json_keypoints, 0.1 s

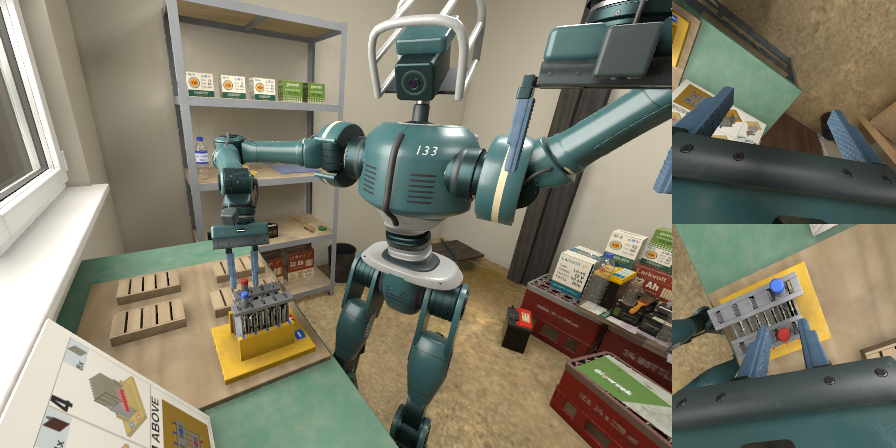R 424 -177 1003, 22 32 -92, 84 -55 1, 32. L 372 309 1306, 0 0 -100, 0 100 0, 110. Base. Camera 755 288 1350, -76 -54 -36, -59 80 5
{"right": {"points": [397.9, -215.5, 1113.7, 402.2, -162.3, 1003.1, 446.0, -191.1, 1003.4]}, "left": {"points": [372.0, 309.0, 1426.1, 371.9, 374.0, 1306.1, 372.1, 244.0, 1306.1]}, "base": [0.0, 0.0, 0.000]}

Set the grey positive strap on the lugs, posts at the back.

{"right": {"points": [397.9, -215.5, 1116.8, 402.2, -162.3, 1006.1, 446.1, -191.1, 1006.4]}, "left": {"points": [372.0, 309.0, 1426.2, 371.9, 374.0, 1306.2, 372.1, 244.0, 1306.2]}, "base": [-0.2, -0.1, 0.000]}
